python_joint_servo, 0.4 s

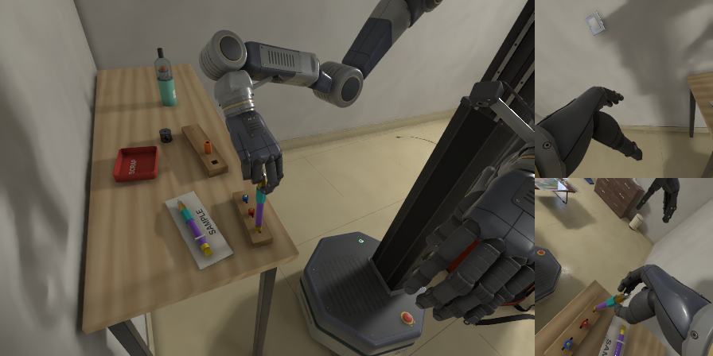R joints -23 53 9 51 32 -104 -86, 514 61 956, -1 3 -100, -36 93 3, 24, tips 15 27 124, 24 66 125, 6 66 125, -10 40 66, -21 39 60. L joints 33 -1 -1 141 9 -87 11, 378 331 1044, 34 -7 -94, -78 -58 -24, 96, tips 15 12 123, 21 -106 124, 4 -106 125, -13 -107 122, -28 -104 102. Torso joints 644. Base. Camera 629 454 1323, -23 -71 -66, -97 25 7
right.servo_j([-0.394, 0.932, 0.160, 0.888, 0.564, -1.816, -1.499])
right.gripper.move(0.024)
right.move_thumb(0.015, 0.027, 0.124)
right.move_index(0.024, 0.066, 0.125)
right.move_middle(0.006, 0.066, 0.125)
right.move_ring(-0.010, 0.040, 0.066)
right.move_little(-0.021, 0.039, 0.060)
left.servo_j([0.577, -0.026, -0.011, 2.464, 0.154, -1.519, 0.195])
left.gripper.move(0.096)
left.move_thumb(0.015, 0.012, 0.123)
left.move_index(0.021, -0.106, 0.124)
left.move_middle(0.004, -0.106, 0.125)
left.move_ring(-0.013, -0.107, 0.122)
left.move_little(-0.028, -0.104, 0.102)
torso.move(0.644)
base.move(0.000, 0.000, 0.000)

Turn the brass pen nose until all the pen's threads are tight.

right.servo_j([-0.374, 1.205, 0.024, 0.376, 0.583, -1.899, -1.997])
right.move_index(0.024, 0.067, 0.125)
right.move_ring(-0.010, 0.040, 0.065)
left.servo_j([0.578, -0.027, -0.011, 2.466, 0.154, -1.521, 0.195])
